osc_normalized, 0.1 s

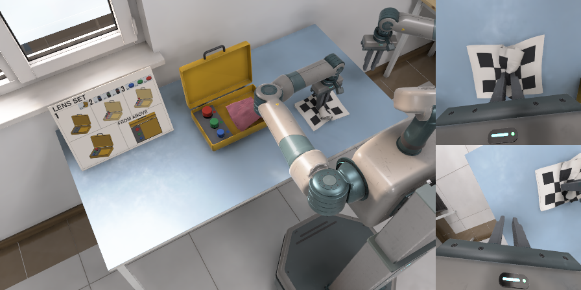R 556 -402 129, 0 0 -100, 50 87 0, 22. L 544 -161 17, 0 0 -100, -1 100 0, 12. Base. Camera -238 726 1432, 49 -23 -84, -47 -88 -3

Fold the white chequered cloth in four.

[0.000, 0.000, 0.000, 0.000, 0.000, 0.000, 0.65, -0.003, 0.000, 0.000, 0.000, 0.000, 0.000, 0.32, 0.000, 0.000, 0.000]
